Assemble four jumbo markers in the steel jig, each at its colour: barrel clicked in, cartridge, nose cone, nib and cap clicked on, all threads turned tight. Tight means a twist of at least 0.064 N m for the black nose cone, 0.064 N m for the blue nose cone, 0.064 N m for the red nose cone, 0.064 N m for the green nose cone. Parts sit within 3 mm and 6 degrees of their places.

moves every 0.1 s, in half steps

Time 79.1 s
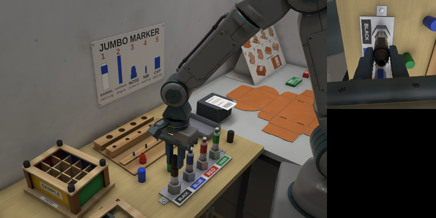C529 R508638414500600500425500566024e566516396

R500504500500616498500
R500504500498616500500
R500504500498616500500
R500504500500618500500
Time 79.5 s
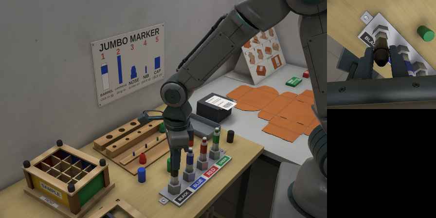C529 R508638414500600499497501600024e565516393

R500504500500618498500
R500504500500618498500
R500504500498616500500e488504475
R500504500500616500500
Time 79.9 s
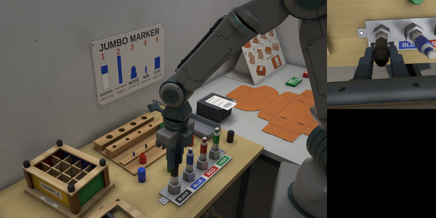C529 R508639414500600500571501570024e564516389

R500504500500618500500
R500504500500618500500
R500504500498616500500
R500504500498616500500
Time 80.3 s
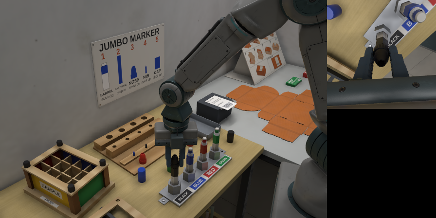C529 R508639414500600500600500506024e562517384

R500504500500618500500
R500504500500618500500
R502504500500618500500
R502504500500616500500
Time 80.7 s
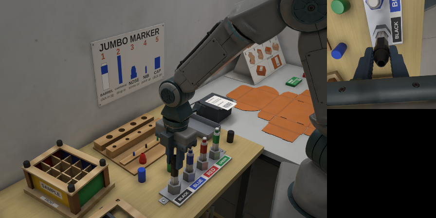C529 R508639414500600500572500430024e560519378

R502504500500616500500e483516459
R502504500498618500500
R502504500498618500500
R502504500500616498500
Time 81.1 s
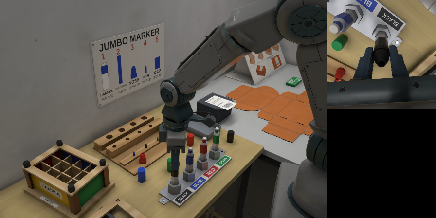C529 R508639414499600499487499401024e557521370

R502504500500616498500
R500504500500592498500e474530448
R500504500500550500500
hold
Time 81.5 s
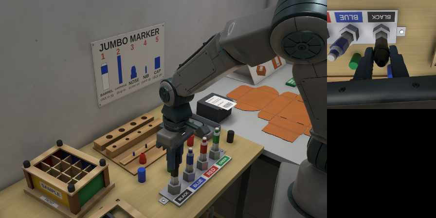C529 R508639414500600500439500421024e553526361

hold
R500504500500498500509
hold
R502502500500492500500
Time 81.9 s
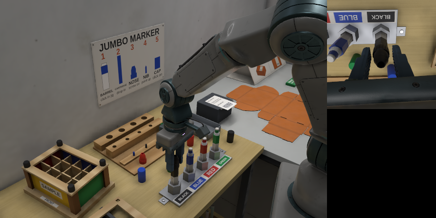C529 R508639414500600500439500421033e553526361

R502498500500454500500
R500498500500412500500
R500498502500388500500
R500496502500384500500
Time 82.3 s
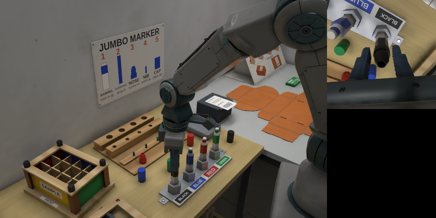C529 R508639414500600500496500400033e555523367

R500496500500382500500
R500498500500382500500
R500500500500384500500
R500500500500384500500
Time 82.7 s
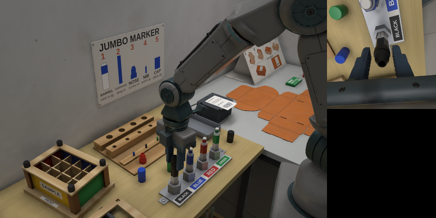C529 R508639414500600500570500429033e559519376

R500500500500384500500
R500500500500384500500
R500500500500384500500
R500500500500382500500
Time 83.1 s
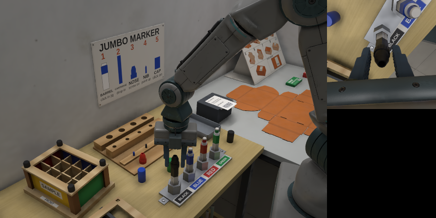C529 R508639414500600500600500493033e561518383

R500500500500382500500
R500500500500384500500
R500500500500384500500
R500500500500384500500e505496516
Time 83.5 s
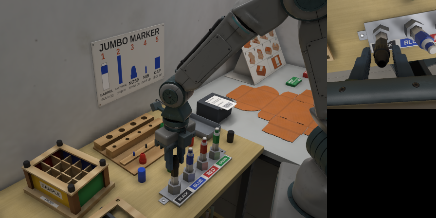C529 R508639414500600500565500576033e563517388

R500500500500384500500
R500500500500384500500
R500500502500382500500
R500500502500382500500
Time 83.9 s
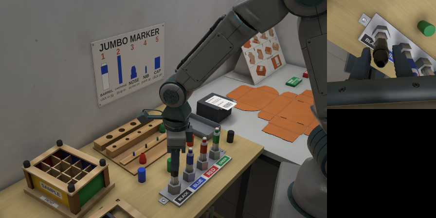C529 R508639414500600500488500599033e564516392

R500500500500384500500
R500500500500384500500
R500500500500384502500
R500500500500382502500
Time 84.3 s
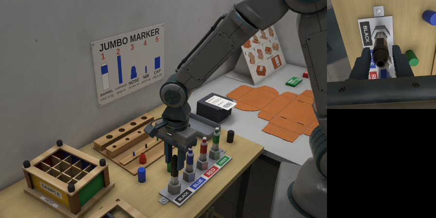C529 R508639414500600500426500567033e565516396

R502500500500382500500
R502500500500384500500
R500500500500384500500
R500500500500384500500e503500510
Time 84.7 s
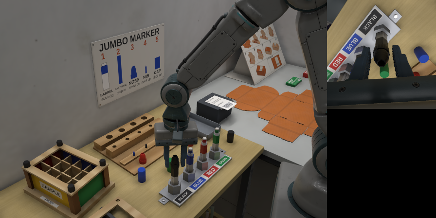C529 R508639414500600499402500481033e567516400

R500500500500384500500
R500500498500382502500
R500500500500382502500
R500500502500390502500
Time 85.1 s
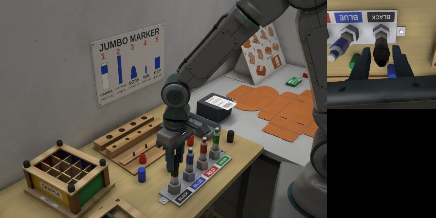C529 R508639414500600499448499415033e568516403

R500500500500430500500
R500500500500472500500
hold
hold
